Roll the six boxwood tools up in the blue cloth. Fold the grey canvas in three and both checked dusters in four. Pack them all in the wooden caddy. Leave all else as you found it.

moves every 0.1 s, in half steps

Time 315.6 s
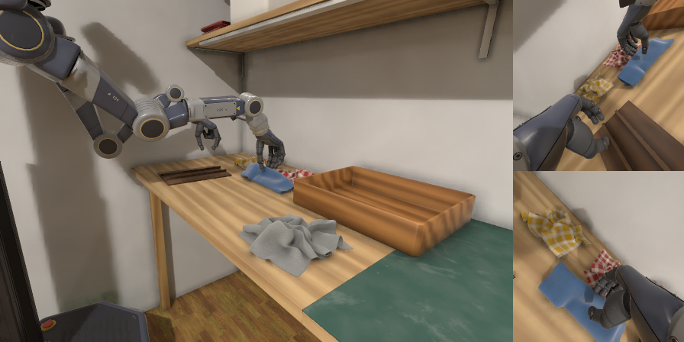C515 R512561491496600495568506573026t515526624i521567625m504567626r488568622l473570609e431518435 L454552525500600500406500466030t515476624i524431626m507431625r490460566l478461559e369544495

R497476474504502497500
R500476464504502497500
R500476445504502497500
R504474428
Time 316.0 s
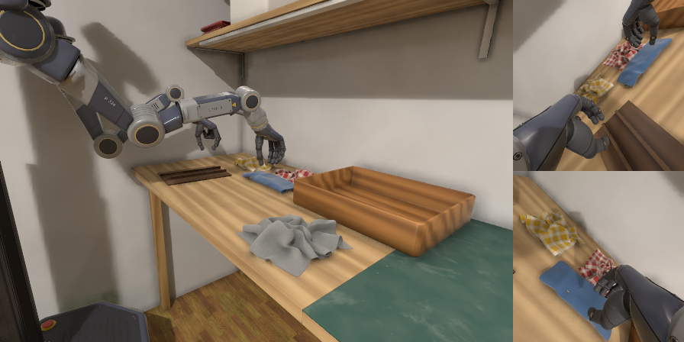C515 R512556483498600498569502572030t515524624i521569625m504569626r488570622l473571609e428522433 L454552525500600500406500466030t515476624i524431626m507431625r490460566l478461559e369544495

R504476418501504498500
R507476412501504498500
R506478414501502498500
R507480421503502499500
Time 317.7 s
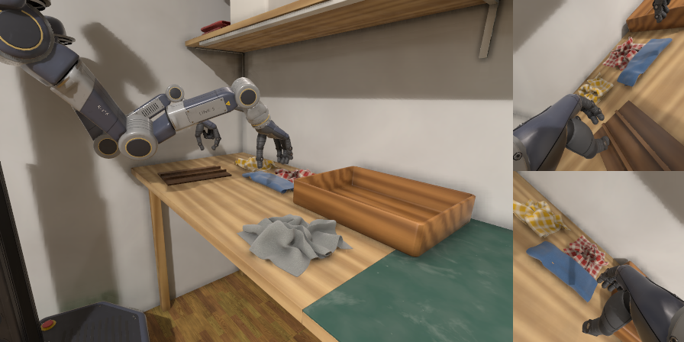C515 R515552461501600501574499567082t515498625i521596626m504594626r488594623l473594607e426528427 L454552525500600500406500466030t515476624i524431626m507431625r490460566l478461559e369544495

R500518538504506497500r500510499l500506497
R498520541502506496500
R497522543501506498500
R500520542501506498500
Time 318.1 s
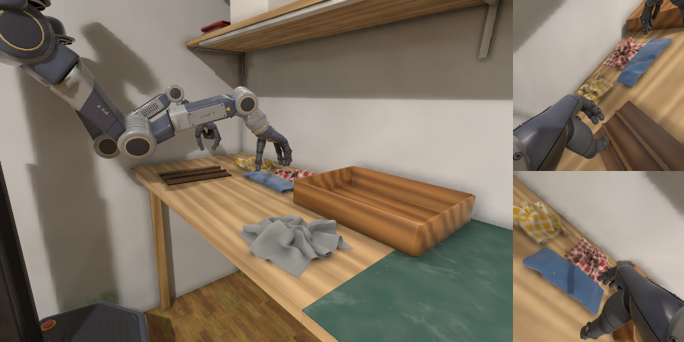C515 R515556471502600502577497564090t515494624i521599625m504599626r487600622l473596607e425528429 L454552525500600500406500466030t515476624i524431626m507431625r490460566l478461559e369544495

R498520541501504498500
R497518538501504498500
R496516536501504498500
R496516536
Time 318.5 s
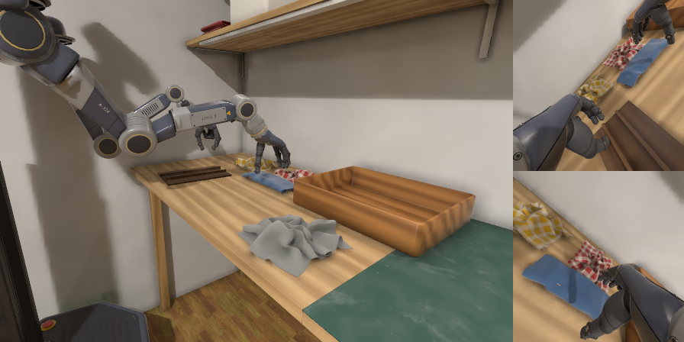C515 R515561480503600502579496562090t515494624i521599625m504599626r487600622l473596606e424527431 L454552525500600500406500466030t515476624i524431626m507431625r490460566l478461559e369544495

R494516535501502498500
R494516535501504498500
R495516533
R494516530502502501500
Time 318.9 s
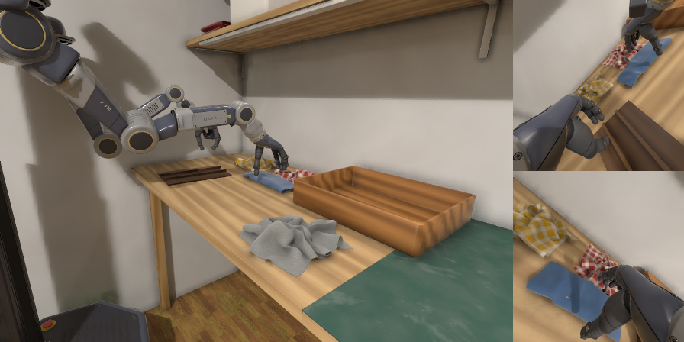C515 R514565488504600502580496560090t515494624i521599625m504599626r487600622l473596606e424525432 L454552525500600500406500466030t515476624i524431626m507431625r490460566l478461559e369544495

R493514528502504501500
R495514520
R497514512
R497512505
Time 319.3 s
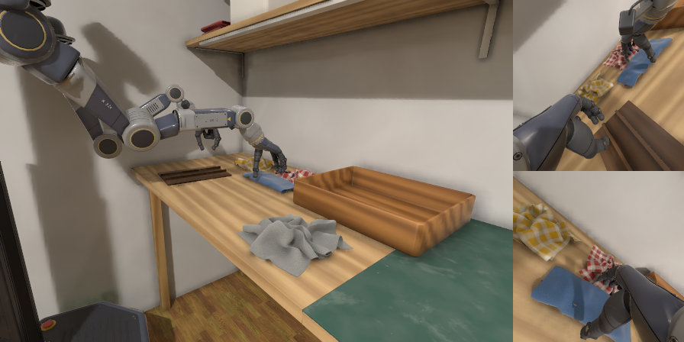C515 R513568492503600503581496559090t515494624i521599625m504599626r487600622l473596606e425524433 L454552525500600500406500466030t515476624i524431626m507431625r490460566l478461559e369544495

R499512502
R499512497
R499512497
R499512497
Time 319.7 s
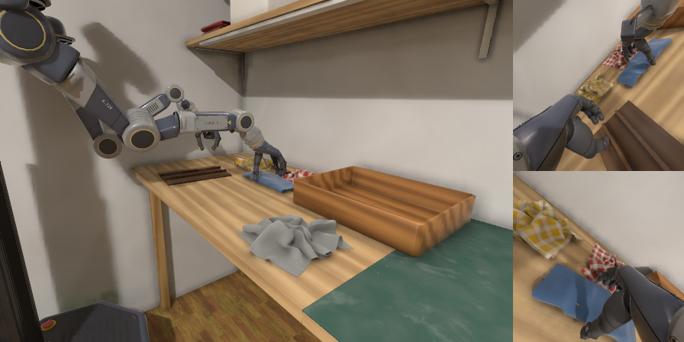C515 R513571492503600503581496559090t515494624i521599625m504599626r487600622l473596606e425524433 L454552525500600500406500466030t515476624i524431626m507431625r490460566l478461559e369544495

R499510497
R499510497
R498508499
R496506498
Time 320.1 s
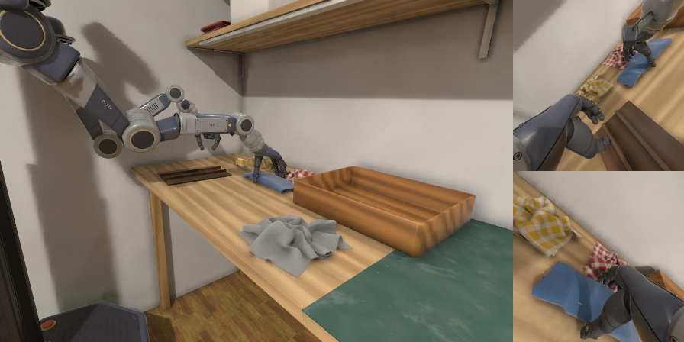C515 R513573492503600503581496559090t515494624i521599625m504599626r487600622l473596606e425524432 L454552525500600500406500466030t515476624i524431626m507431625r490460566l478461559e369544495

R497504496
hold
R498500499
hold
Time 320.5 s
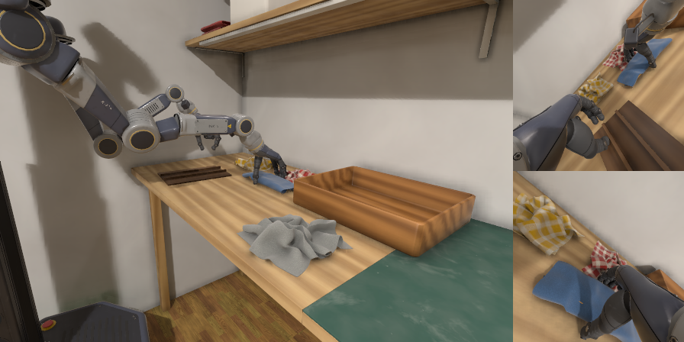C515 R513574492503600503581496559090t515494624i521599625m504599626r487600622l473596606e425524432 L454552525500600500406500466030t515476624i524431626m507431625r490460566l478461559e369544495

hold
R499498497
Rt500505500i500495500m500494500r500495500l499497502
R497498496m500491500
R494498495i500495500m500496500r500495500
Rt500504500i500496500m500496500r500495500
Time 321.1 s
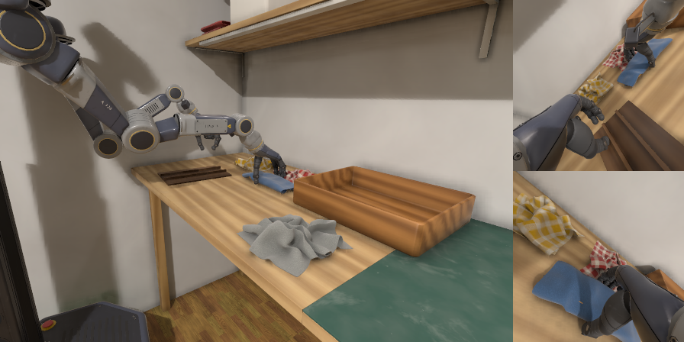C515 R513574492503600503581495559079t515499625i521594625m504593626r488595622l472593608e425525432 L454552525500600500406500466030t515476624i524431626m507431625r490460566l478461559e369544495

R494500495t500501500i500499500m500500499r500493500l500497501
R492498494t500505500i500498500m500498499
R492498494t501500500i500499500m500500499r500498500l500499501
R492498494499500502500t500505500i500497500m500499500r500497500l500498501
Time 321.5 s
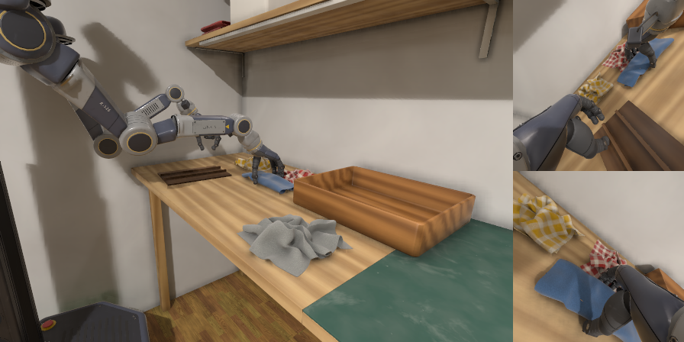C515 R512574491503600503581496559074t515503625i521592625m504592625r488589622l472591609e423526432 L454552525500600500406500466030t515476624i524431626m507431625r490460566l478461559e369544495

R490500493t500501500i500499500m500499501r500502500l500502499
R486500491t500504500i500498500r500497500l500498500
R484500488t500499500i500499500m500499500r500502500l500502499
R484498488i500499500l500504499
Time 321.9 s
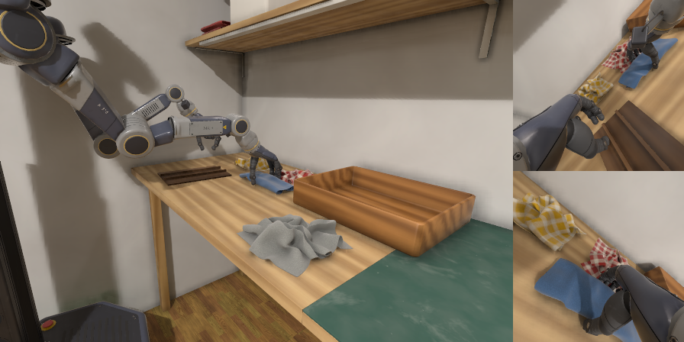C515 R509574489503600502581496559071t515505625i521590625m504591626r487589622l473587610e421528431 L454552525500600500406500466030t515476624i524431626m507431625r490460566l478461559e369544495

R482498487497500501500i500501500
R477500487e482508500
R477500487
R480500486499500502500
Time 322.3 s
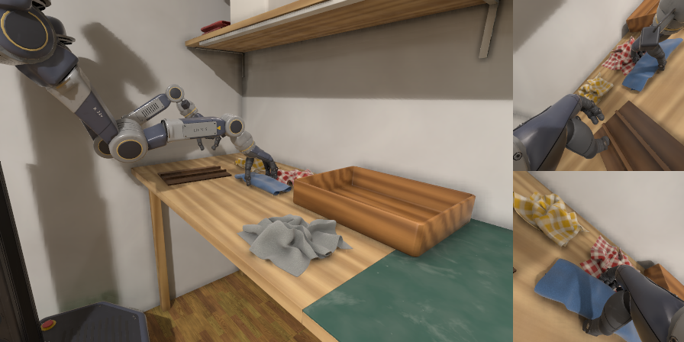C515 R505574487502600501581497559073t515503625i521591625m504591625r487591622l473591608e417531430 L454552525500600500406500466030t515476624i524431626m507431625r490460566l478461559e369544495

R484500488i500499500
R486500491
R490500493m500499500
hold
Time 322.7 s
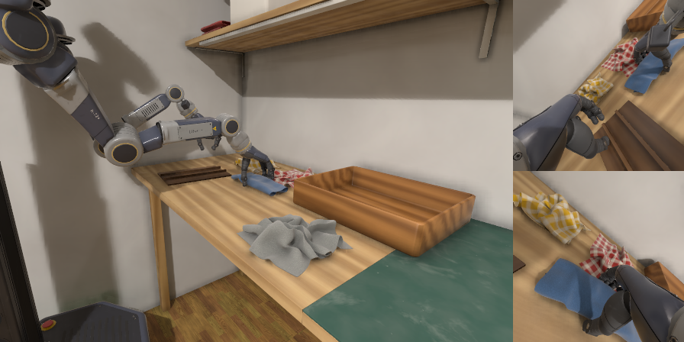C515 R502575485502600501581498559072t515503625i521590625m504591625r487591622l473591608e415533428 L454552525500600500406500466030t515476624i524431626m507431625r490460566l478461559e369544495

hold
hold
hold
R500496500498500504500t500498500i500502500m500501501r500502500l499503499
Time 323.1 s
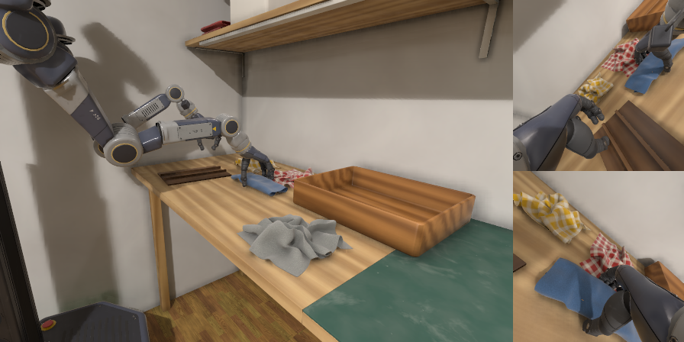C515 R502575485502600501581498559072t515503625i521590625m504591625r487591622l473591608e415533428 L454552525500600500406500466030t515476624i524431626m507431625r490460566l478461559e369544495

R502494501495500506500t500489500i500511500m500511501r500510500l499510496
R504494502494500508500t500485499i500513500m500517500r500515500l500509496
R505494503494500508500m500515499l500508496
R505494503493500510500i500506499m500510499r500507500l500506497
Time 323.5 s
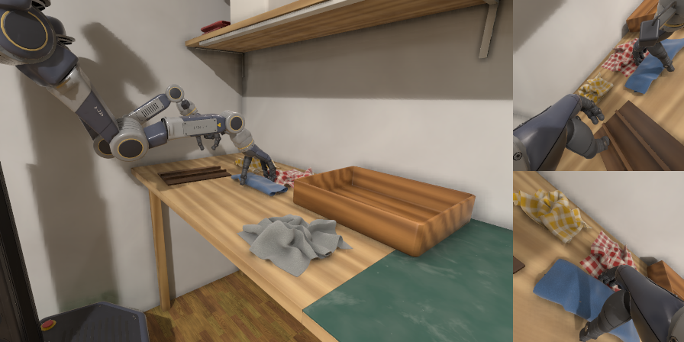C515 R503574485496600497581505559096t515490624i521603625m504606626r487605622l473600605e418529431 L454552525501600500406500466030t515476624i524431626m507431625r490460566l478461559e369544495

R505494503493500510500i500503499m500505499
R507492503494500508500m500502500r500501500l499503498
R507492503494500508500
R506494505494500508500m500498500
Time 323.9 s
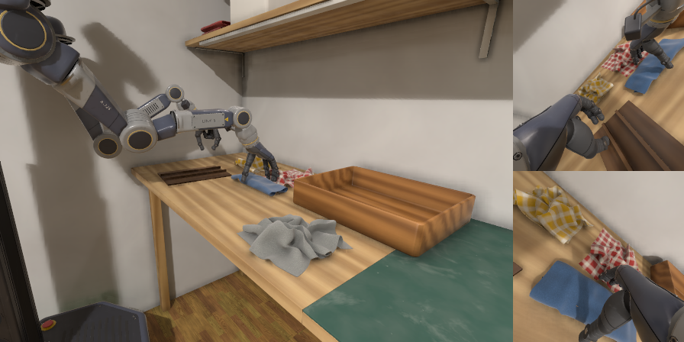C515 R504573486490599492580513559096t515488623i521604625m504610625r487607622l472604603e424524434 L454552525501600500406500466030t515476624i524431626m507431625r490460566l478461559e369544495

R507496503497500505500m500497500
R510498507498500504500l501499501
R514498509m500498500
R517498511499500502500l500500501
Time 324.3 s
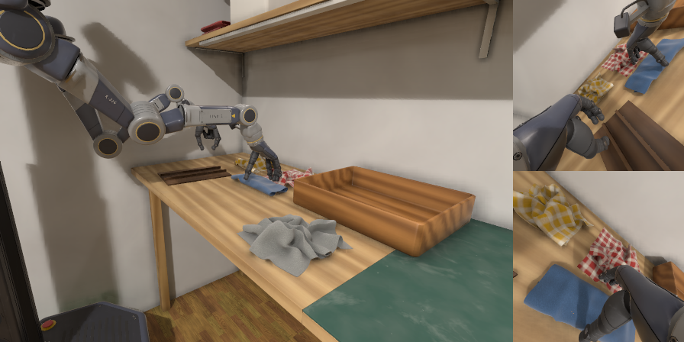C515 R507572488486598489579518558096t515488623i521604625m504606625r487607622l472604603e429519435 L454552525501600500406500466030t515476624i524431626m507431625r490460566l478461559e369544495

R520498514499500502500l500501500
R522498515499500502500
R520498514
R515498510m500501500
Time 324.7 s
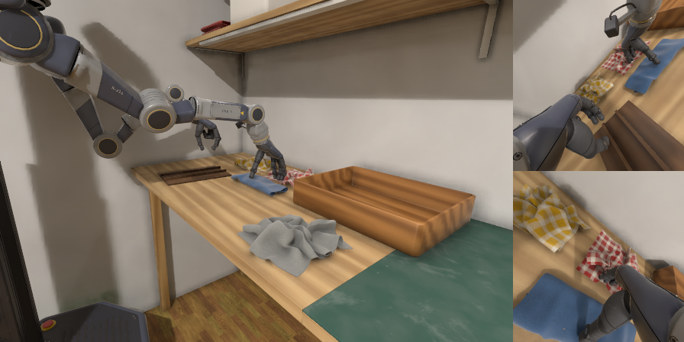C515 R512572492484598488579520558096t515488623i521604625m504605625r487607622l472604602e437510435 L454552525501600500406500466030t515476624i524431626m507431625r490460566l478461559e369544495

R508498506
R502492501501500498500m500502500
R496484498502500496500
R494478495505500494500
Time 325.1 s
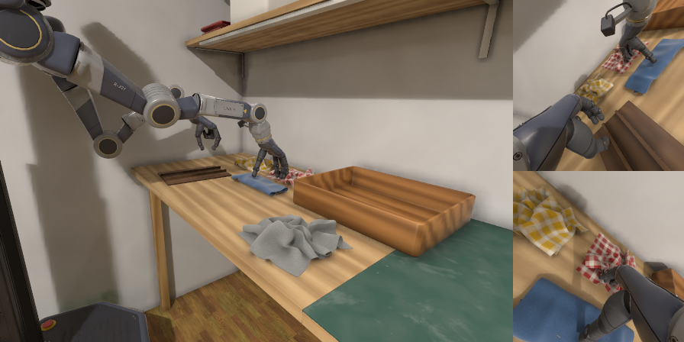C515 R513571493485598489579519558096t515488623i521604625m504606625r487607622l472604602e438509436 L454552525500600500406500466030t515476624i524431626m507431625r490460566l478461559e369544495

R490474493506500492500
R488476492506500492500
R491482491506500492500t500508501i500496500m500495500r500496500l500497502
R489492490505500494500i500495500r500495500
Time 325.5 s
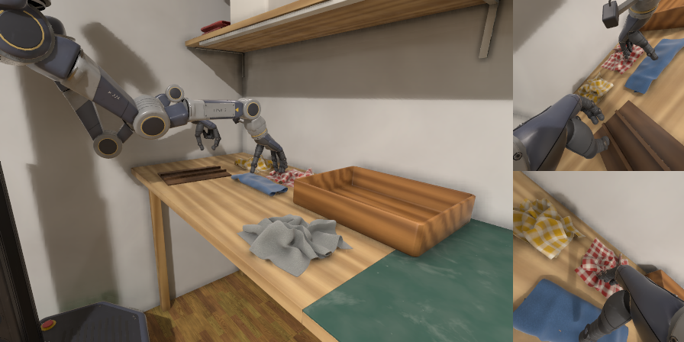C515 R512566492492599494580510559096t515490623i521603625m504606625r487606622l472604602e430516436 L454552525500600500406500466030t515476624i524431626m507431625r490460566l478461559e369544495

R486498489505500494500m500494500
R480500486505500494500i500501499m500494500r500496500l500497502
R477500482503500495500r500496500l500496502
R477502482503500495500i500504498e470526494
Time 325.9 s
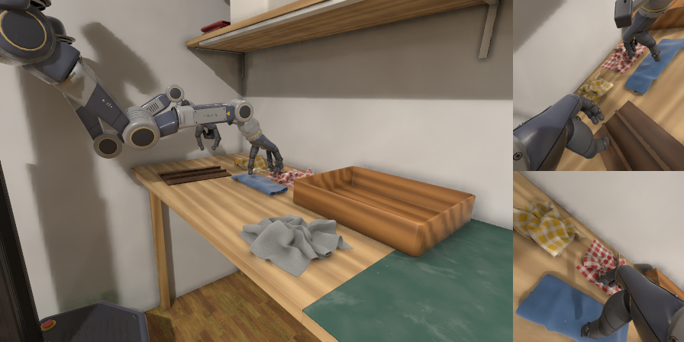C515 R508566489497600497581504559086t515496624i521595627m504598625r487600622l472600605e424524434 L454552525500600500406500466030t515476624i524431626m507431625r490460566l478461559e369544495

R479502483504500495500t500503501i500507498e470524494
R482502487504500495500t500500501i500504498
R486500489i500501499
R491498491501500498500t500499500i501502499
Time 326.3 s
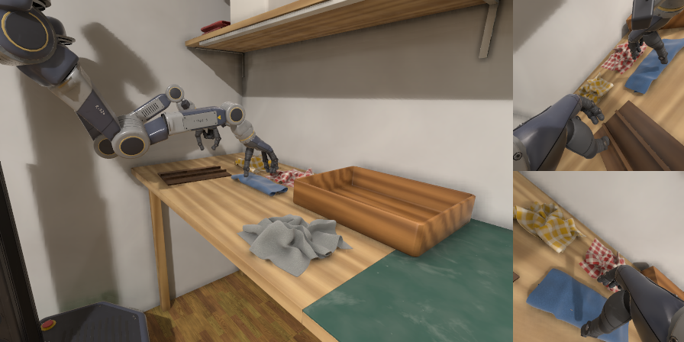C515 R504566486500600500581500559085t515496625i520595627m504597625r487598622l472598606e418529432 L454552525501600500406500466030t515476624i524431626m507431625r490460566l478461559e369544495

Ri501502499
Ri500503498
Ri500505498
R498500499i500505498
R497506496
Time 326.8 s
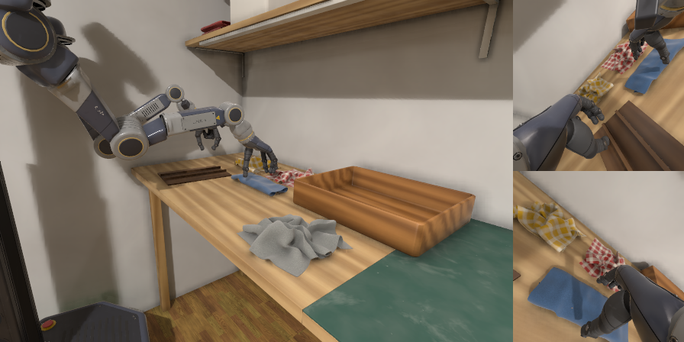C515 R504566486500600500581500559084t515497625i521594628m504597625r487598622l472598606e417529432 L454552525500600500406500466030t515476624i524431626m507431625r490460566l478461559e369544495

R494514495501500498500
R492518494
R492518494
R495516496
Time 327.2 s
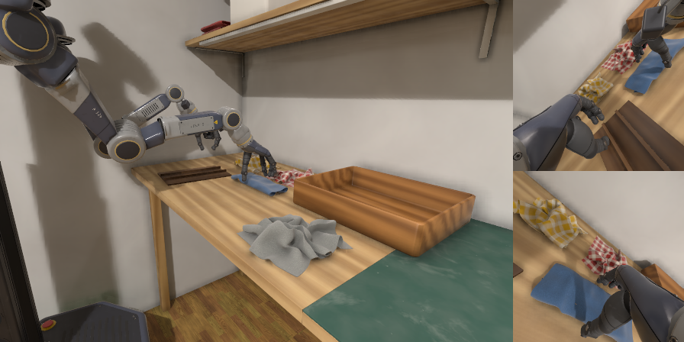C515 R503570485501600500581499559084t515497625i521594628m504597625r487598622l472598606e415531430 L454552525500600500406500466030t515476624i524431626m507431625r490460566l478461559e369544495

R497516496
R497514496
R499512497
R498510499
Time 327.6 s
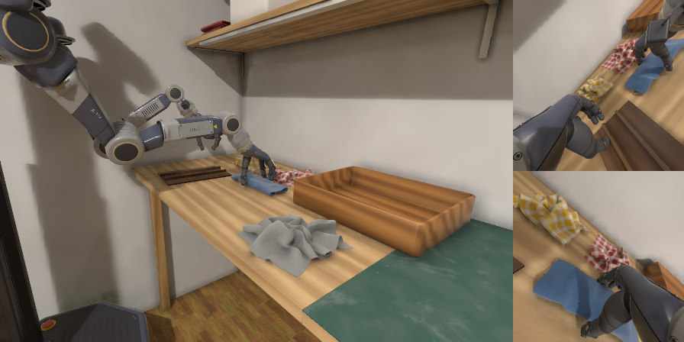C515 R503573485501600500581499559084t515496625i521594628m504597625r487598622l472598606e415532430 L454552525500600500406500466030t515476624i524431626m507431625r490460566l478461559e369544495

R496506498t500503500i500506498m500495500r500496500l500499501
Ri500498498l500494503
R495500496t500503500m500495501r500496500l500497501
R492500494t500503499m500495500r500495500l500496502
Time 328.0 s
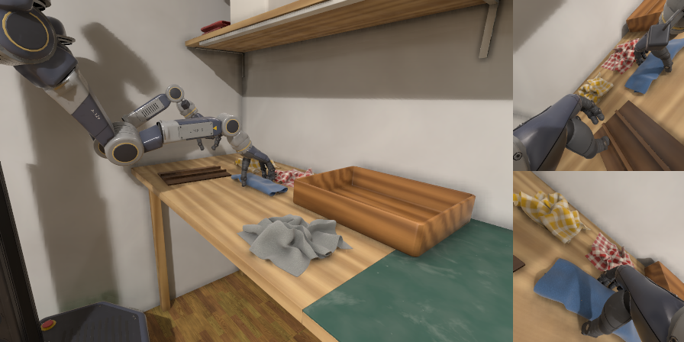C515 R502574485501600500581499559078t515500625i521592627m504593625r488595622l472593608e415533429 L454552525500600500406500466030t515476624i524431626m507431625r490460566l478461559e369544495

R490500493t500503500
R490498493t500503500i500498500l500498501
R488498492t500503500r500494500l500495501
R485498490t500507500i500496500m500498500
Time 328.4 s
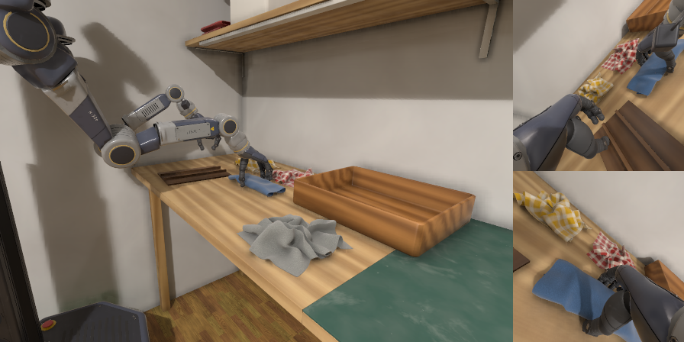C515 R500575484501600500581499559072t515503625i521590626m504590625r488590622l472591609e413534428 L454552525500600500406500466030t515476624i524431626m507431625r490460566l478461559e369544495

R484498488t500501500i500501500m500499500r500497500l500498501
R480498486t500505500i500498500m500497500r500496500l500498500
R477498484t500504500i500497500m500497500r500496500l500497500
R471500482t500503500i500497500
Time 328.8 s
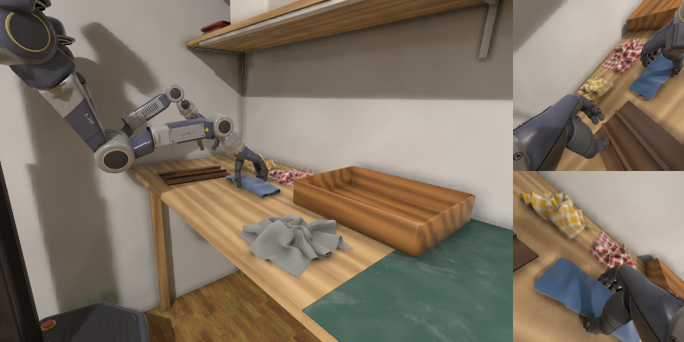C515 R496574481501600500581499559065t515508625i521588626m504588625r487585622l473586609e409537425 L454552525500600500406500466030t515476624i524431626m507431625r490460566l478461559e369544495

R469500481m500497500r500497500l500498500
R468500478i500499500r500497500l500498500
R467500477r500497500l500498500
R465500476l500498500
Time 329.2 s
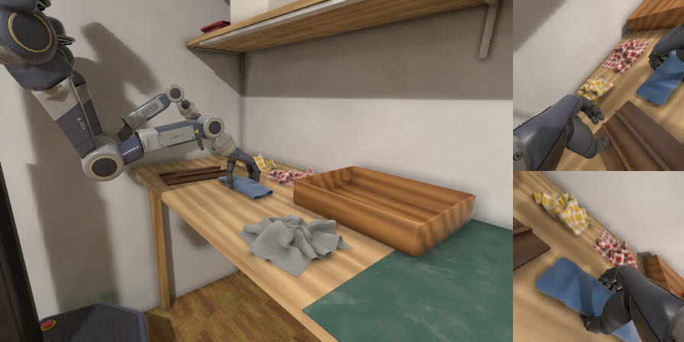C515 R489575477501600501581499559063t515508625i520586626m504586625r487582622l473583609e404541420 L454552525500600500406500466030t515476624i524431626m507431625r490460566l478461559e369544495

R465500476r500498500
R465498476m500499500
R465498476
R465500476t499500500
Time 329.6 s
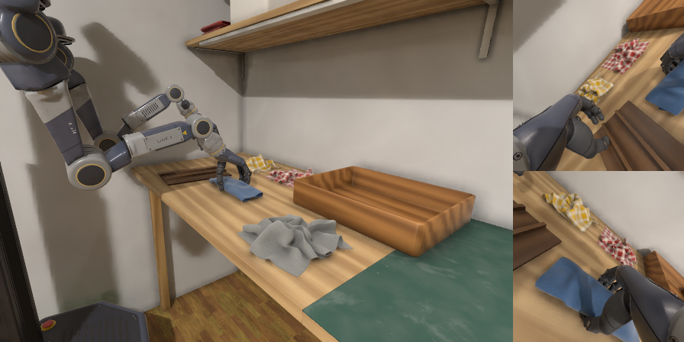C515 R482574472501600501581499559063t515508625i520586626m504585625r487582622l473582609e399545413 L454552525500600500406500466030t515476624i524431626m507431625r490460566l478461559e369544495

R467500477
R468500478
R471500482
R475498483
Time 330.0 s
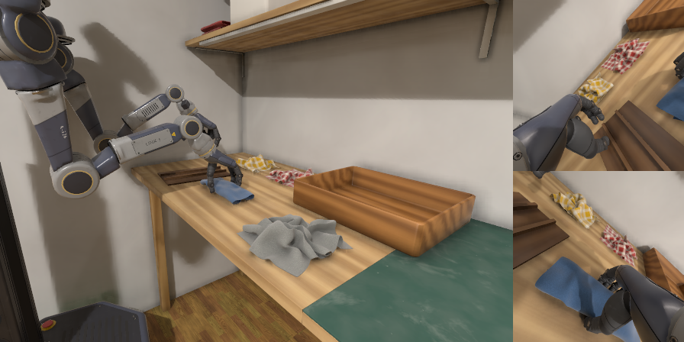C515 R475575467501600501581499559063t515508625i520586626m504585625r487582622l473582609e395548406 L454552525500600500406500466030t515476624i524431626m507431625r490460566l478461559e369544495

R477498484
R480500486
R485500490
R491498496
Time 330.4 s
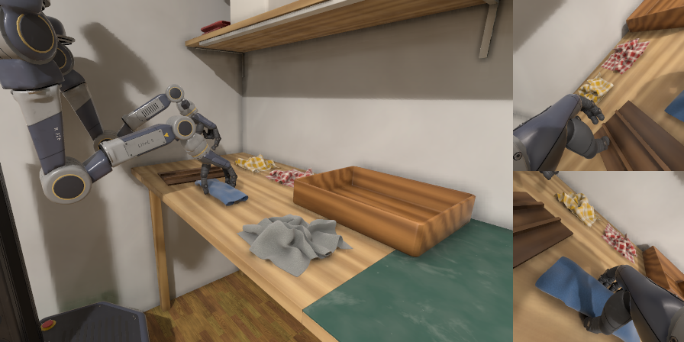C515 R471575464501600501581499559063t515508625i520586626m504585625r487582622l473582609e393549401 L454552525500600500406500466030t515476624i524431626m507431625r490460566l478461559e369544495

hold
hold
hold
Rt500499500
R499496497t500497500i501503500m500503500r500504500l500504500
